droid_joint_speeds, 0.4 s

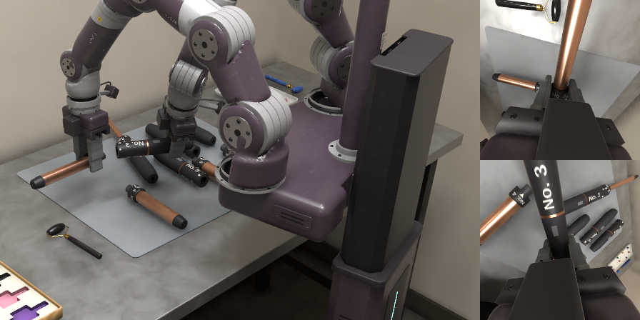R joints -48 29 16 116 -54 30 49, 350 2 964, 30 -26 -92, 70 -59 40, 34. L joints -4 31 25 90 0 39 82, 457 162 957, -8 1 -100, 98 -21 -8, 34. Torso joints 764. Base. Camera -497 1322 1814, 40 -78 -49, -87 -49 7

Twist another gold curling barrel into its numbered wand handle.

[0.00, 0.00, 0.00, 0.00, 0.00, 0.00, 0.00, 1.00, -0.17, 0.04, -0.06, -0.09, -0.19, 0.13, -0.69, 1.00, 0.000, 0.000, 0.000, 0.000]
